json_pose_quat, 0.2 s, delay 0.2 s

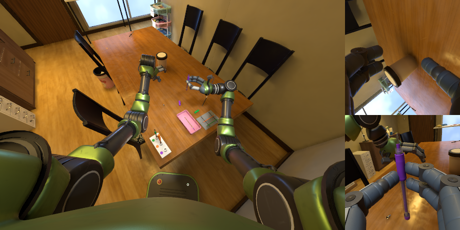R 676 -46 256, 46 89 1, 89 -46 -4, 5, tips 0 -12 145, 12 10 146, -12 10 146. L 834 159 172, 71 -37 -59, -27 64 -72, 50, tips 0 34 145, 12 -33 147, -12 -33 147. Base. Camera 105 6 741, 54 5 -84, 9 -100 0
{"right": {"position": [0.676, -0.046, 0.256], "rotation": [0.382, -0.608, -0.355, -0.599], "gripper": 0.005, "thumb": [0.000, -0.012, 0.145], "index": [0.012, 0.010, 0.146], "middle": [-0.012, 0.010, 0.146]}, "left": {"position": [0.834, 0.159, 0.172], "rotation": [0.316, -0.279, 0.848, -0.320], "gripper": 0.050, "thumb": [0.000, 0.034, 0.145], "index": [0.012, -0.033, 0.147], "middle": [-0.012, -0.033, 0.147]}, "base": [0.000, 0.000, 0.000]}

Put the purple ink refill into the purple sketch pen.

{"right": {"rotation": [0.381, -0.608, -0.355, -0.599], "gripper": 0.000, "thumb": [0.000, 0.003, 0.138], "index": [0.012, -0.002, 0.141], "middle": [-0.012, -0.002, 0.141]}, "left": {"gripper": 0.123, "thumb": [0.000, 0.072, 0.146], "index": [0.012, -0.072, 0.147], "middle": [-0.012, -0.072, 0.147]}}
